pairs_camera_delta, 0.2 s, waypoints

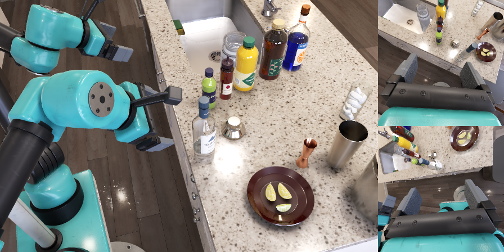R -66 -11 640, 48 15 87, 30 90 -31, 94. L -191 -221 869, 66 1 75, 54 69 -48, 94. Camera 989, -4 -63 -77

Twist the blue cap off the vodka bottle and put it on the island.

R: position x=+10 y=-8 z=+24 rotation rx=+9.7 ry=+3.0 rz=+21.6 | L: position x=+21 y=+53 z=+10 rotation rx=+5.5 ry=-3.7 rz=-5.0
